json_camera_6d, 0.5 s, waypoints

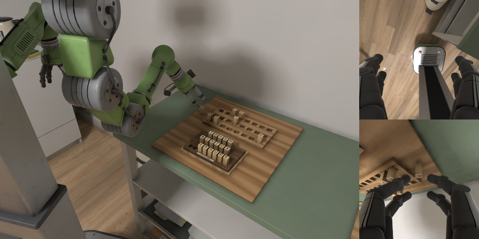R 78 -87 1098, 55 55 63, -34 -55 77, 29, tips 18 -23 146, 18 23 147, -18 23 146, -18 -23 146. L -454 -137 1013, 2 81 58, 97 13 -21, 126, tips 18 74 147, 18 -74 147, -18 -74 147, -18 74 147. Base. Camera 665, -2 -81 -58
{"right": {"position": [0.078, -0.087, 1.098], "rotation": [-0.764, 0.634, 0.117, -0.337, -0.547, 0.766], "gripper": 0.029, "thumb": [0.018, -0.023, 0.146], "index": [0.018, 0.023, 0.147], "middle": [-0.018, 0.023, 0.146], "ring": [-0.018, -0.023, 0.146]}, "left": {"position": [-0.454, -0.137, 1.013], "rotation": [0.242, -0.568, 0.787, 0.970, 0.128, -0.205], "gripper": 0.126, "thumb": [0.018, 0.074, 0.147], "index": [0.018, -0.074, 0.147], "middle": [-0.018, -0.074, 0.147], "ring": [-0.018, 0.074, 0.147]}, "base": [0.000, 0.000, 0.000]}

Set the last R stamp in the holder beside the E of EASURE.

{"right": {"position": [0.082, -0.086, 1.099], "rotation": [-0.810, 0.537, 0.236, -0.146, -0.575, 0.805], "gripper": 0.016, "thumb": [0.018, -0.016, 0.144], "index": [0.018, 0.012, 0.144], "middle": [-0.018, 0.014, 0.143], "ring": [-0.018, -0.015, 0.144]}, "left": {"position": [-0.454, -0.137, 1.013], "rotation": [0.242, -0.569, 0.786, 0.970, 0.128, -0.205], "gripper": 0.126, "thumb": [0.018, 0.074, 0.147], "index": [0.018, -0.074, 0.147], "middle": [-0.018, -0.074, 0.147], "ring": [-0.018, 0.074, 0.147]}, "base": [0.000, 0.000, 0.000]}
